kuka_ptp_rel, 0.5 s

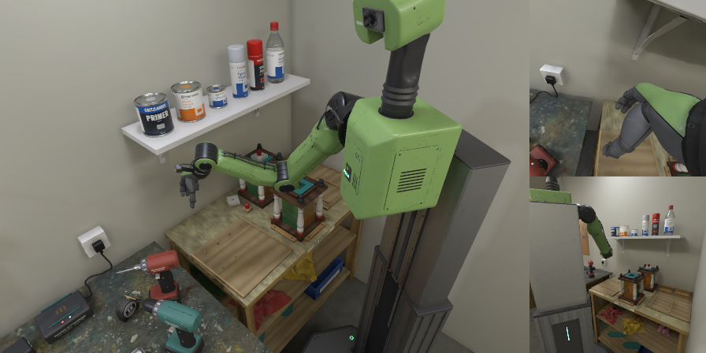R joints 21 25 104 -103 75, 545 -355 359, 22 19 -96, 29 -95 -12, 72, tips 15 3 124, 24 90 125, 6 90 125, -10 40 66. Torso joints 910. Base. Camera 418 559 1067, -13 -80 -58, -98 19 -5

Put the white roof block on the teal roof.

PTP_REL {A1 -0.28, A2 0.05, A3 -0.10, A4 0.36, A5 0.13}
SET_torso({t1 -42.2})
